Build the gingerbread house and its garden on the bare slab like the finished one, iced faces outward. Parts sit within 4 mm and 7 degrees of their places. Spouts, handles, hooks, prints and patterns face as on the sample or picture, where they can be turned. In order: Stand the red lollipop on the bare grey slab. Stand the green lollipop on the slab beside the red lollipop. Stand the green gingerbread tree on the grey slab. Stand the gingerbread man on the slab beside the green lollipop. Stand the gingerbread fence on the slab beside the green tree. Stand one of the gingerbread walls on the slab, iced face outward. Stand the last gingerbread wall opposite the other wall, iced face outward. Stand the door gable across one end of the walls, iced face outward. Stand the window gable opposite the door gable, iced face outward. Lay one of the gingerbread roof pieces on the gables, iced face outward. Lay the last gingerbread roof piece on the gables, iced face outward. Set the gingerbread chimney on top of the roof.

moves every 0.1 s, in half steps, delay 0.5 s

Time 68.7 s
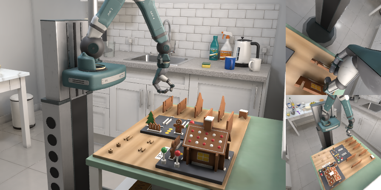C516 R532599602549580465435560546009t515511613i519534605m505536603e482465599

hold
hold
hold
Rt495504500
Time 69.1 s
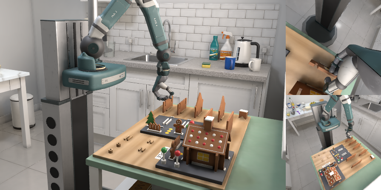C516 R532609602549580465435560546009t515511613i519534605m505536603e490470601

Rt494507500
Rt495507500
Rt497506500m500501500
Rt498506500
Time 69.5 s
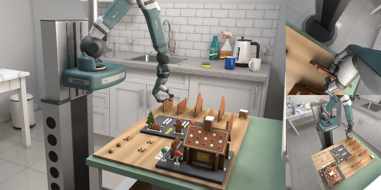C516 R532611602549580465435560546009t515511613i519534605m505536603e492471602

Rt498506500i500499500
Rt498506500m500499500
hold
Rt499504499m500498499
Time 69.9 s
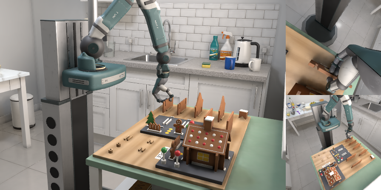C516 R532611602549580465435560546004t510517614i519535605m505537603e492471601

hold
hold
R501490498
R500480494
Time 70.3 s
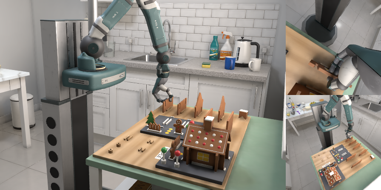C516 R532611602549580465435560546002t509519616i520535606m505537603e492471601

R496472473
R493470447
R492474419
R491480397500498500500
R488486388
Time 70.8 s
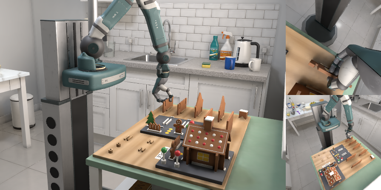C516 R532610602549580465435560546001t508519617i520535606m505537603e491471601

R486490385
R486490385
R488490388
R488494394500500500500
